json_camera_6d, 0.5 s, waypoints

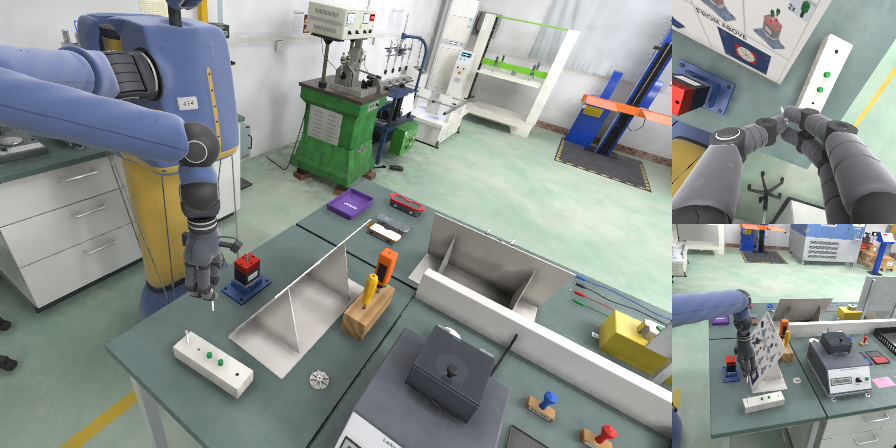R -309 159 851, -11 85 51, -17 49 -86, 0, tips 0 -7 176, 15 8 178, -15 7 176. Base. Camera 826, 15 -81 -57
{"arm": {"position": [-0.309, 0.159, 0.851], "rotation": [0.979, 0.184, -0.090, -0.170, 0.488, -0.856], "gripper": 0.000, "thumb": [0.000, -0.007, 0.176], "index": [0.015, 0.008, 0.178], "middle": [-0.015, 0.007, 0.176]}, "base": [0.000, 0.000, 0.000]}

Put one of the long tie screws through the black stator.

{"arm": {"position": [-0.264, 0.024, 0.962], "rotation": [0.994, 0.084, 0.072, 0.017, 0.527, -0.850], "gripper": 0.001, "thumb": [0.000, -0.002, 0.174], "index": [0.015, 0.002, 0.176], "middle": [-0.015, 0.005, 0.176]}, "base": [0.000, 0.000, 0.000]}
